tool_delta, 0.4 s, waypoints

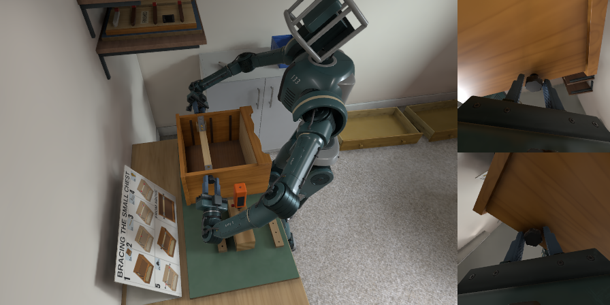R -140 871 1028, 17 0 -99, 63 77 11, 39. L -70 870 636, -6 -20 98, -82 -56 -16, 39. Base. Camera 1850, 0 75 67, 100 0 0

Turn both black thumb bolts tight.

R500499500500500439500 L501501500486500441500
